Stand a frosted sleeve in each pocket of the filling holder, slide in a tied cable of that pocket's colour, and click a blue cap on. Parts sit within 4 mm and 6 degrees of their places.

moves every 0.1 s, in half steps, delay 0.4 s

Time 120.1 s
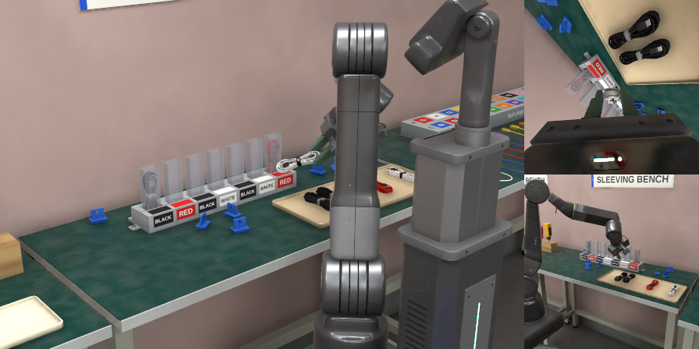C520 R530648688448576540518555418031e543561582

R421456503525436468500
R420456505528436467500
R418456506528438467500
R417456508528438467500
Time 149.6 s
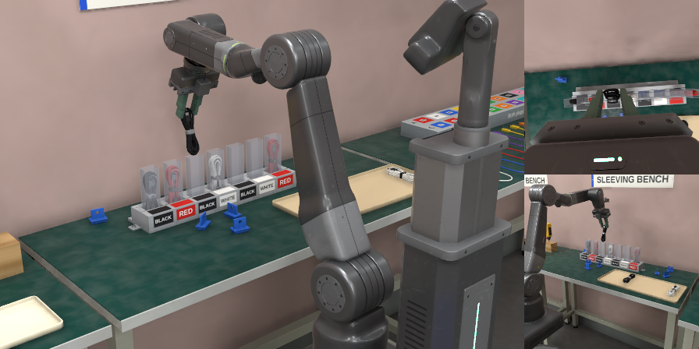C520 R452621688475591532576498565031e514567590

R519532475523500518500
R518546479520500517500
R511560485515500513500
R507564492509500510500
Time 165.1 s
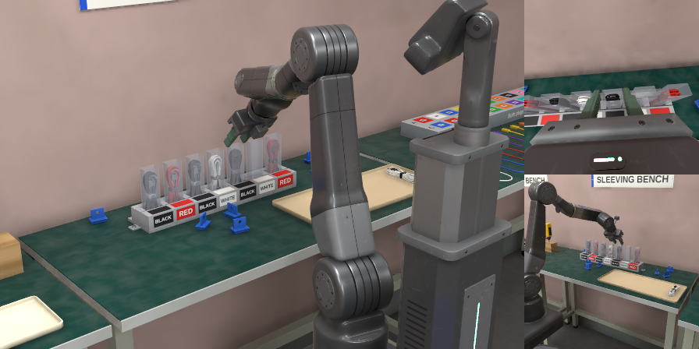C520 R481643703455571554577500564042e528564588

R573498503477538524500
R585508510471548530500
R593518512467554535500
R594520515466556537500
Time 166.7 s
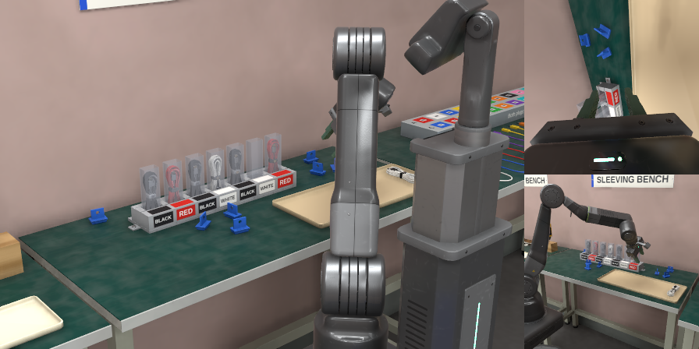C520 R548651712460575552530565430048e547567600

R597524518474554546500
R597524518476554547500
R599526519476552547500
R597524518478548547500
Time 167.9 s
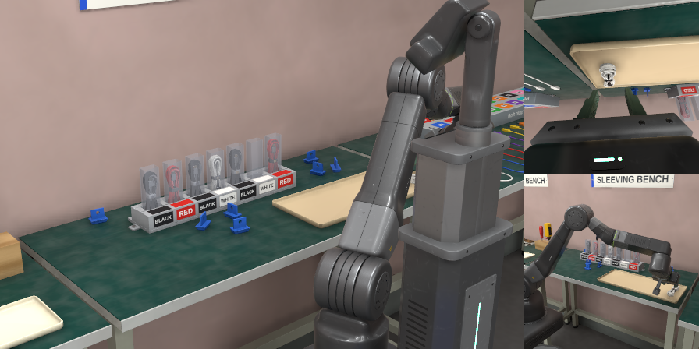C520 R603667724453564560421500438048e578587621

hold
hold
hold
R497500501
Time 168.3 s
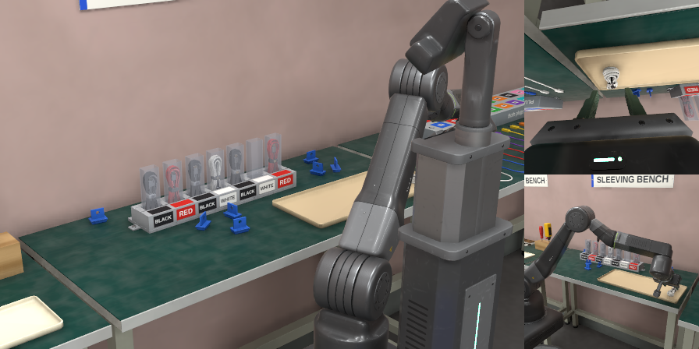C520 R603668724453564561421500439048e579587622

hold
R498498499
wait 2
R497514497500504500500
R495530496500508500500
R496540499
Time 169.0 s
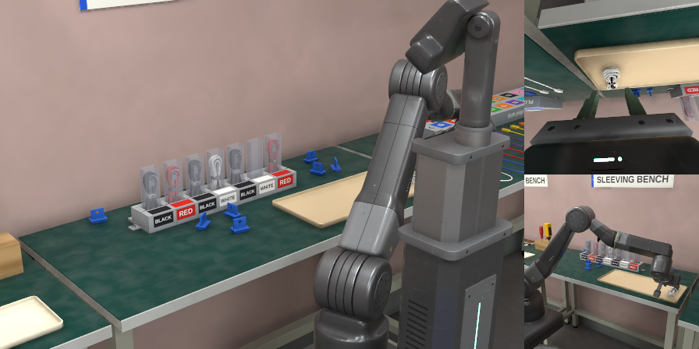C520 R603668724453564561421500439048e579587622

R498542499
R498532499
R501518498
R501506498
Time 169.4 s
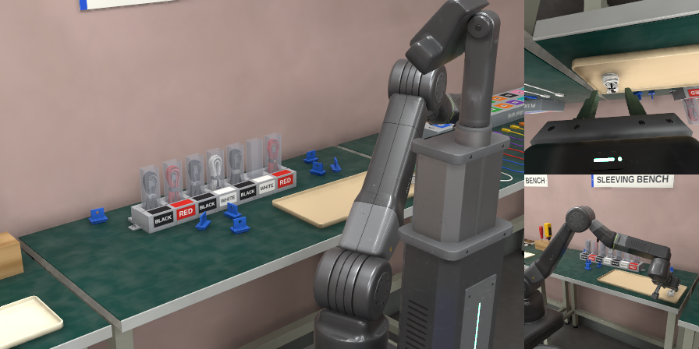C520 R602673724455564562419500442048e579588622

hold
hold
R498498499500500500475
hold
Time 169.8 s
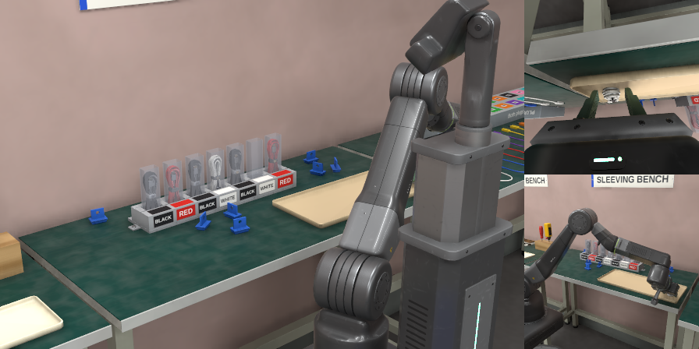C520 R603678724455564562419500442048e580590624

hold
R499500497
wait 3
R499500497500500500491
hold
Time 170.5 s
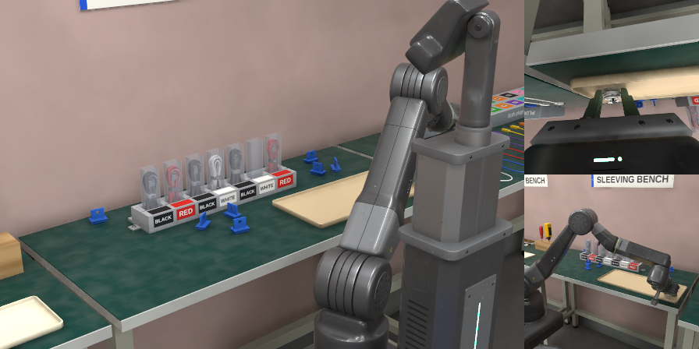C520 R602678724455564562419500442031e580590624

hold
R499478497
R497456497501498498500
R482440496506490489500
R463440492511478480500
R439442486515462469500
R422446482515450461500
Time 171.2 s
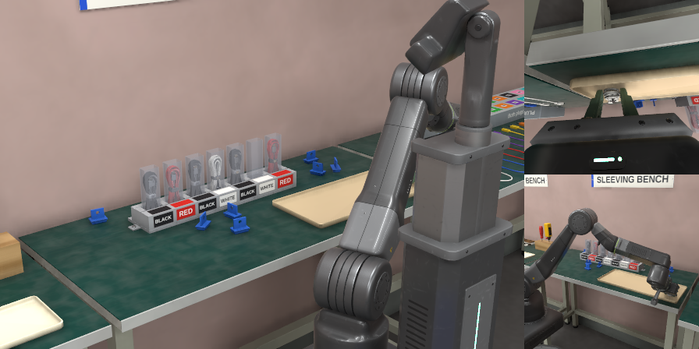C520 R602676724455564562419500442031e579588623

R413448483517442457500
R409450482519440456500
R409452482518438458500
R409450482520438460500
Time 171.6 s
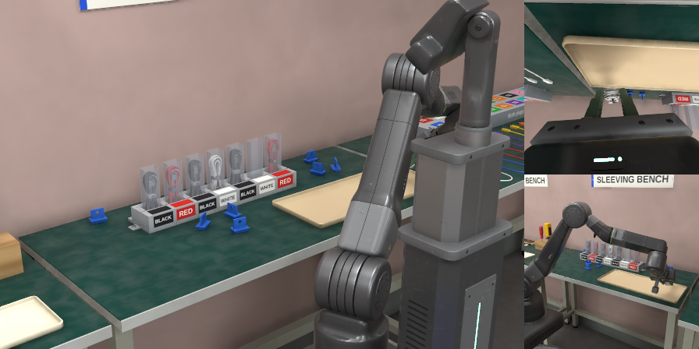C520 R593664721454567558434519427031e570580617

R410452485519438462500
R410454485521438463500
R410454486521436463500
R411454487521436463500
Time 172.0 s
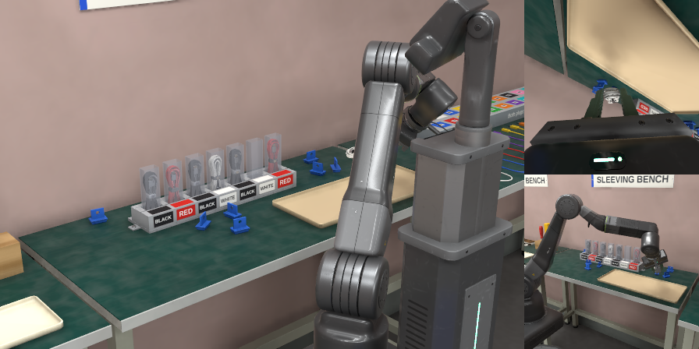C520 R574653718454575547482544412031e559574612

R411454489522436465500
R411456489522436467500
R410456491522436467500
R411456493522434467500
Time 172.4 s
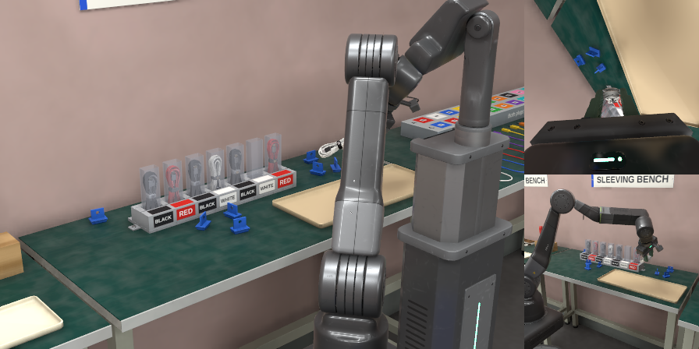C520 R554643715456581538537555425031e549570607

R411456495524434468500
R409456495524434468500
R408456497524434468500
R407458500523434470500
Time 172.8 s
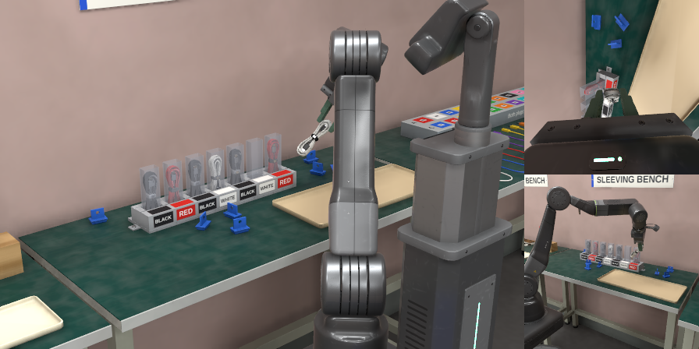C520 R535634713461587531579549462031e541568603

R408460505523436470500
R409462507522438472500
R416468512521446475500
R428478514517458480500
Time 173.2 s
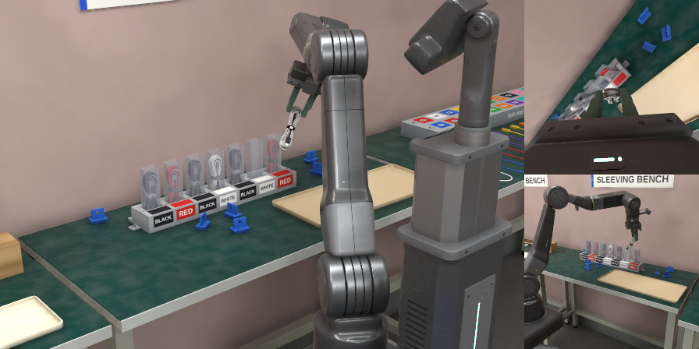C520 R516625712468590529595529514031e533568603

R446488516512472489500
R464498513506486496500
R483500507503494499500
hold
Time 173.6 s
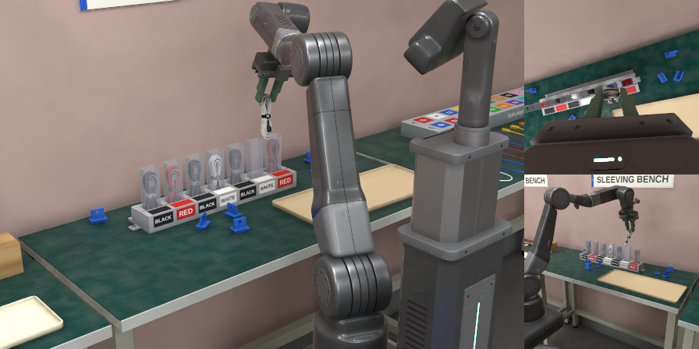C520 R497618715474592530583505556031e525571605

hold
hold
hold
hold
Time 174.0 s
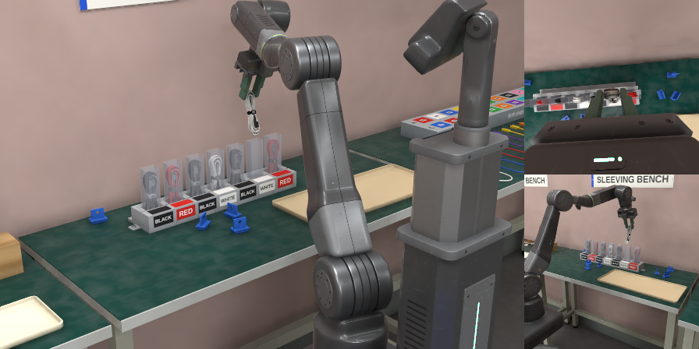C520 R490617717474591531577500564031e523572608

hold
R503498497
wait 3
R500506500
R500514500502500501500
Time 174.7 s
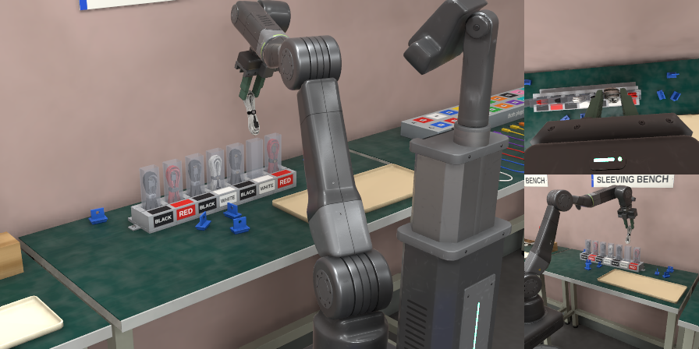C520 R490617717474591531577500564031e523572608

R497516501
R495510503
R494508506
R494504506
R497504501501500503500
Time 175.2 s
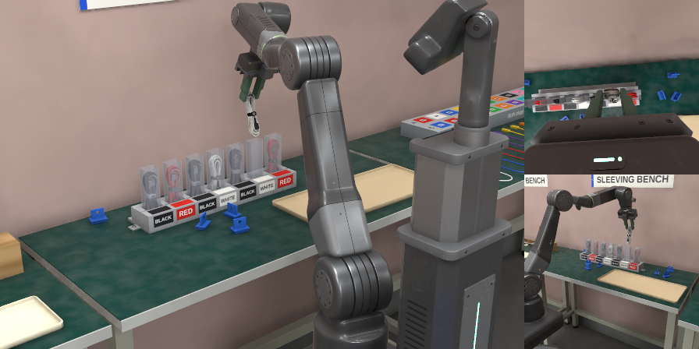C520 R490620717473591532577500564031e523572608

R502504494505500504500
R511510485513500511500
R517518476521500518500
R520534473523500518500
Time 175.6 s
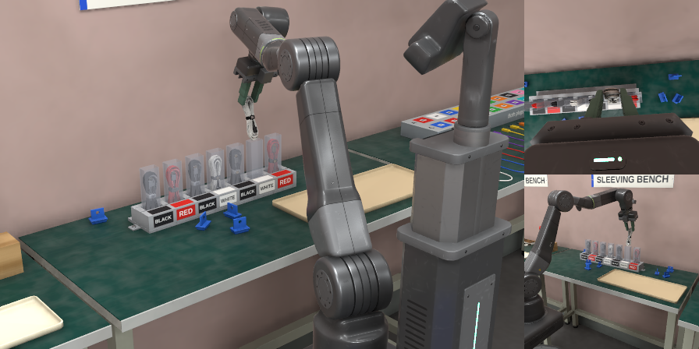C520 R489622719473591532577500564031e522573609

R518548477520500515500
R511560485515500511500
R508562490510500508500
R502554494505500504500
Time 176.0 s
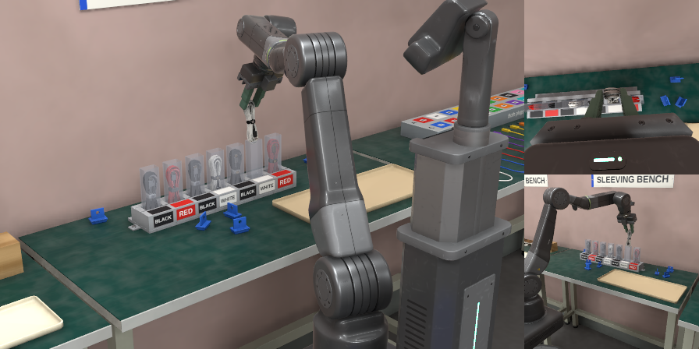C520 R491625716465584542577500564031e528567598

R501542496
R501528498
R501514498
hold
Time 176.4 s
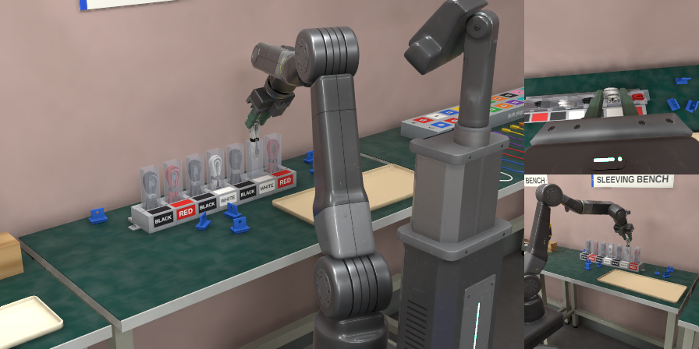C520 R494638713459576550577500564031e530566596

hold
R501498498
hold
R501498498500500500511
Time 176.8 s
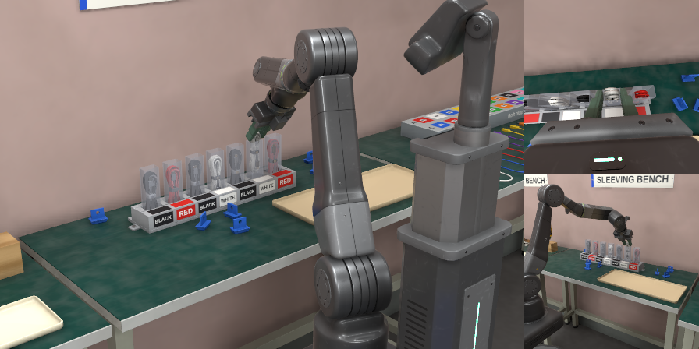C520 R494644713458576550577500564031e529566597

hold
hold
hold
hold
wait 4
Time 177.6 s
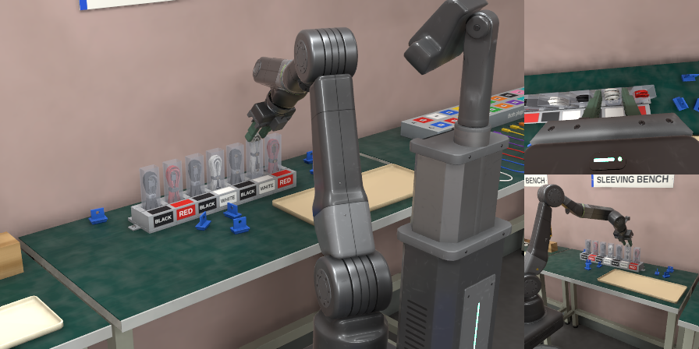C520 R494644713458576550577500564042e529566597

hold
hold
hold
hold
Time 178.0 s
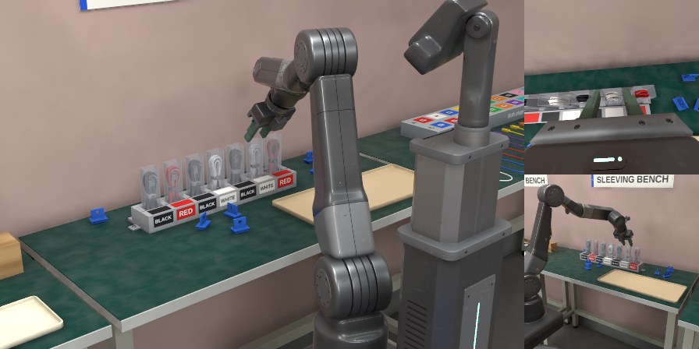C520 R494644713458576550577500564042e529566597

R506480489502500501476
R515464486502502501500
R538470494502506501500
R560490510500512500500
R585516529494520498500
R603534545491526497500
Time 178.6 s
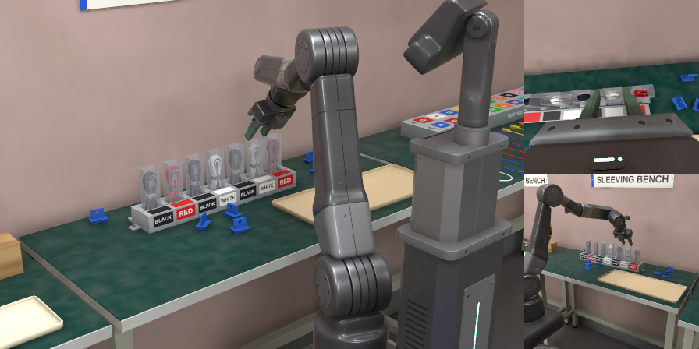C520 R495640712459576550577500564041e530565595

R614546555486530497500
R617548560485534495500
R613552566485536495500
R607554570487534494500
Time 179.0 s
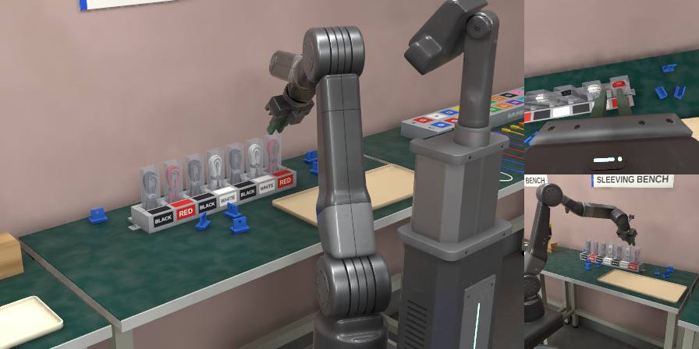C520 R512643718466578553585501553018e533567599

R601554576491532495500
R589550581493530496500
R564544579497524495500
R540536568499518496500
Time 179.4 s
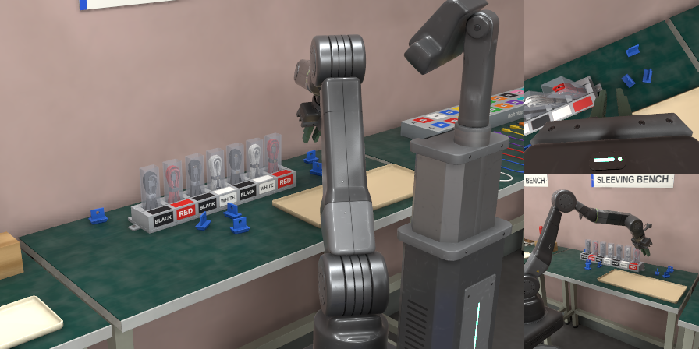C520 R537654733482585550595503530018e537575615

R515526549501510498500
R500518532503504499500
R496506513
hold
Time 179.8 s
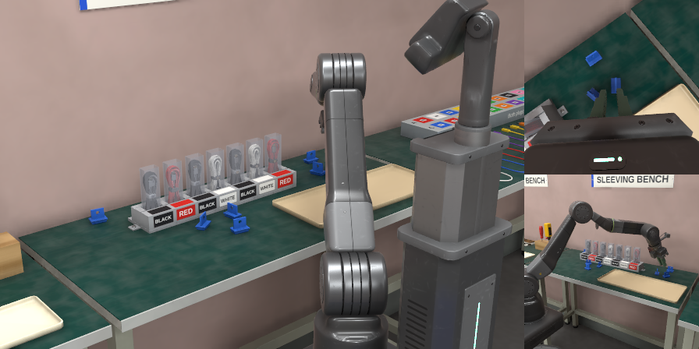C520 R551664749493587549599501512018e540587632

R499496497
hold
hold
hold
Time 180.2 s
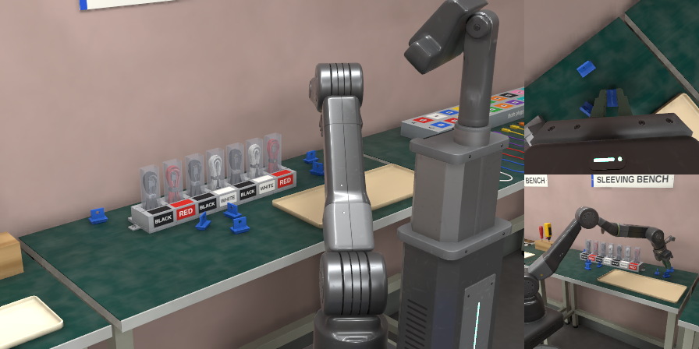C520 R551667754495587550599500510018e540591636

hold
R499496497
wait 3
R498514499500502500500
R498530499500504500500
R499540497
R501536498
R501528498
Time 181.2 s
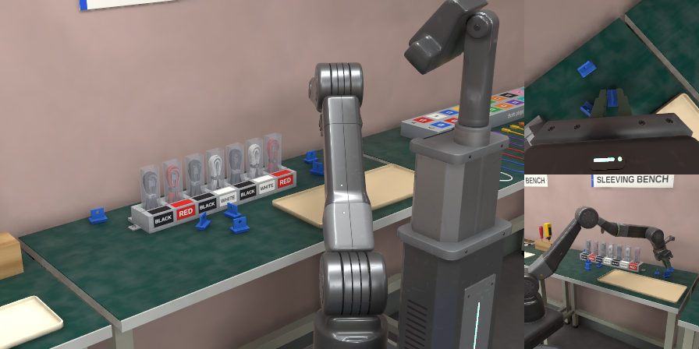C520 R551667754495586550599500510018e540591636

R499518497
R499506496
hold
hold
